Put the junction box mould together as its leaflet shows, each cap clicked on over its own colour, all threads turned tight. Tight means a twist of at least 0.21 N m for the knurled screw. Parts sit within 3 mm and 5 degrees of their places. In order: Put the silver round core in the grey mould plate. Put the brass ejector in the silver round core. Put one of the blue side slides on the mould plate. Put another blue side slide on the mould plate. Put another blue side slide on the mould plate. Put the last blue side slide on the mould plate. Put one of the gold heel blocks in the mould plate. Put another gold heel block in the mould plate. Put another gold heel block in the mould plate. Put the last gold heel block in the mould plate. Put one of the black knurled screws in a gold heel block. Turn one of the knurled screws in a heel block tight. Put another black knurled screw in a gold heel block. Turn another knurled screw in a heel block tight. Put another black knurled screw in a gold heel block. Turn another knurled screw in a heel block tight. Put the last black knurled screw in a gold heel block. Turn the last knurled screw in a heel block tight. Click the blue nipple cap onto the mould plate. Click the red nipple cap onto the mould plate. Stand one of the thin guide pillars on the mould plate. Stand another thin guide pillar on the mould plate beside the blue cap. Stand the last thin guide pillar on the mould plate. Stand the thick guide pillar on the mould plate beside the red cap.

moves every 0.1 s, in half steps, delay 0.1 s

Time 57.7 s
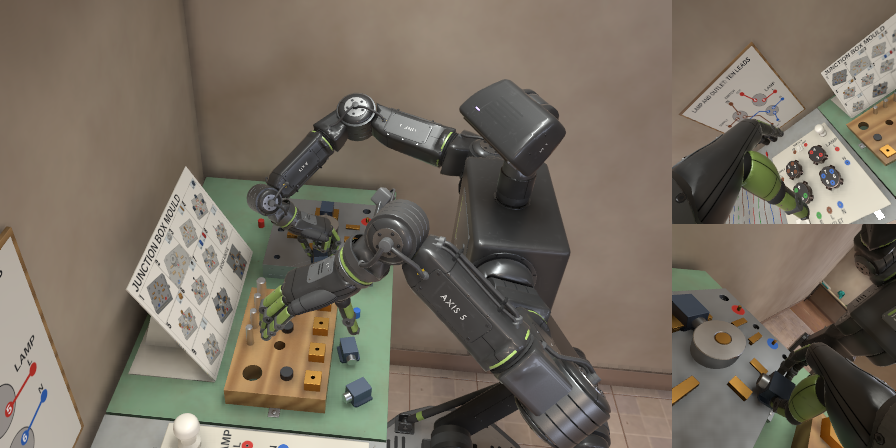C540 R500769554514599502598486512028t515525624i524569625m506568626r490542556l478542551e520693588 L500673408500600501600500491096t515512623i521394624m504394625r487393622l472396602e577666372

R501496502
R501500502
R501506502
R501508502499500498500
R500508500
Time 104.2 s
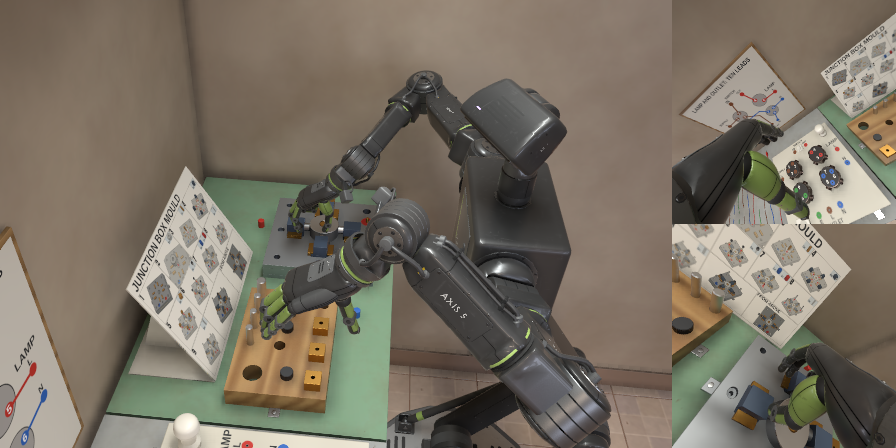C540 R494762563500600501400500509048t515516624i524578626m506579626r490540566l479539560e554695622 L500673408500600501600500491096t515512623i521394624m504394625r487393622l472396602e577666372

R506502375
R513502376e391496412
R519502379e401500402
R522504380e410504388
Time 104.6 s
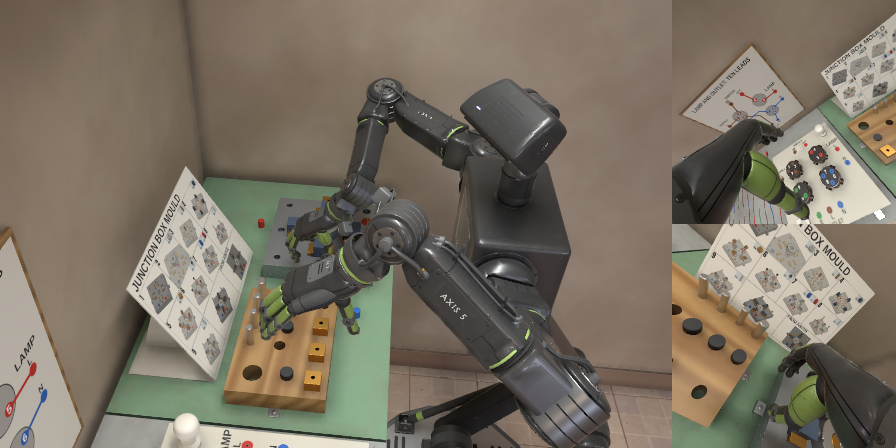C540 R495763535500600500400500510048t515516624i524578626m506579626r490540566l479539560e530694603 L500673408500600501600500491096t515512623i521394624m504394625r487393622l472396602e577666372

R525506381e421512384
R524502388
R524504399
R519504423
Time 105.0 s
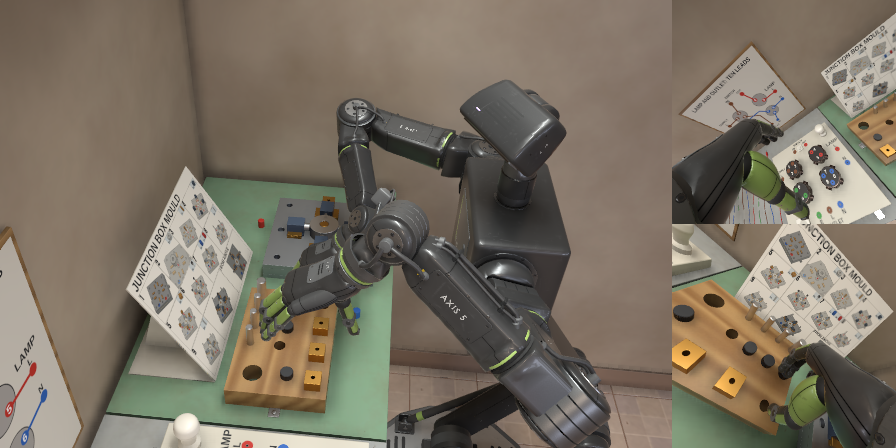C540 R499764513501600500401500510048t515516624i524578626m506579626r490540566l479539560e518696584 L500673408500600501600500491096t515512623i521394624m504394625r487393622l472396602e577666372

R515506448
R510508469
R505510484
R503510494
